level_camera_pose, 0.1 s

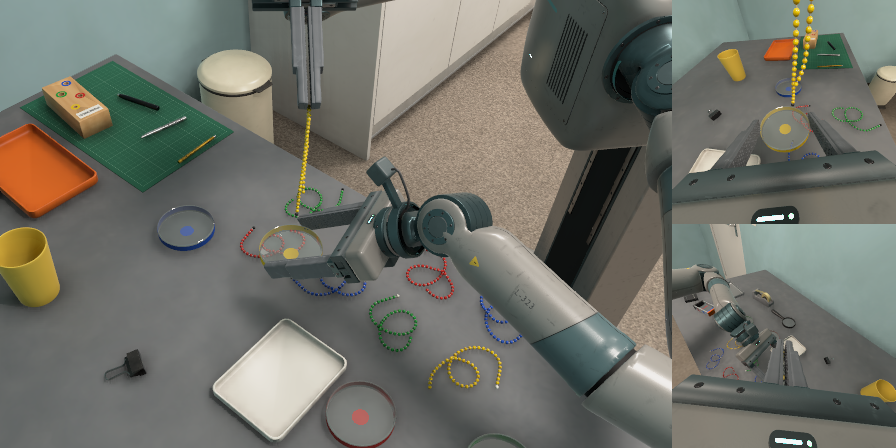R -13 456 638, 7 59 -81, -100 0 -8, 3. L -34 688 608, -75 56 35, 42 0 91, 89. Camera 780, 3 73 69, 100 -4 0
R497614410507559419400500492003 L492672402425556535542500591089

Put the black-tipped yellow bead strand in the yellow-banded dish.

R494614406506558419400500492004 L493671404425556535543500591083
